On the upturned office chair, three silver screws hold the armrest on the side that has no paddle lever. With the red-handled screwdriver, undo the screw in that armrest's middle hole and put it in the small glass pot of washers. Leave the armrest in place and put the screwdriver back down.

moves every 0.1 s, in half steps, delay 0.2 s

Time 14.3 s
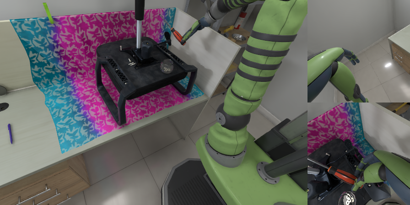C549 R550590447438571468516552584025t514522647i524561644m506563644e577508352 L509540238500600500587500549118t515527641i523390644m506390644e620510221

R501500355467472488500
R487510355467472488500
R472516358469470488500t505538495
R452520363471470487500e508496451
R435520372475468487500e505498456
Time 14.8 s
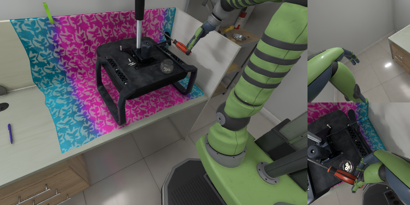C549 R550590421449567446509566574025t514522647i524561644m506563644e579507342 L509540238500600500587500549118t515527641i523390644m506390644e620510221

R420522378481470488500
R413522385485472488500
R414522393489476491500
R421522402493478493500
R432520413495482495500
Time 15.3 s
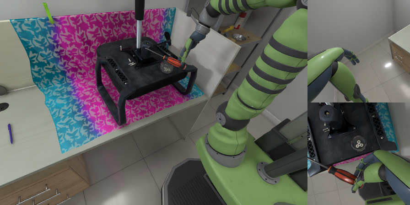C549 R538594396467562429502576565025t514522647i524561644m506563644e581507334 L509540238500600500587500549118t515527641i523390644m506390644e620510221

R446518425496484498500e504500482
R464510449
R481506472
hold
hold
